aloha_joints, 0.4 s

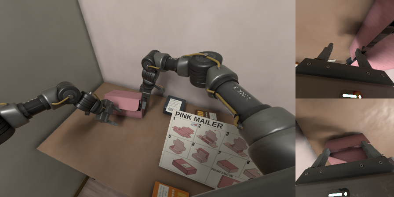R joints 87 9 -103 55 -69 9 71, 648 -117 89, 5 14 -99, -92 39 1, 99. L joints 73 27 -85 87 -57 -1 29, 564 64 81, 7 -53 -84, 88 -36 30, 70. Torso joints 757. Base. Camera 125 -17 655, 68 -15 -72, -22 -98 0
[1.273, 0.467, -1.481, 1.527, -0.993, -0.015, 0.501, 0.64, 1.523, 0.162, -1.797, 0.965, -1.213, 0.158, 1.237, 0.90, 0.757, 0.000, 0.000, 0.000]

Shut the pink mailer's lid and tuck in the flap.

[1.304, 0.427, -1.489, 1.389, -1.009, 0.060, 0.438, 0.64, 1.503, 0.159, -1.807, 0.970, -1.201, 0.133, 1.240, 0.91, 0.757, 0.000, 0.000, 0.000]
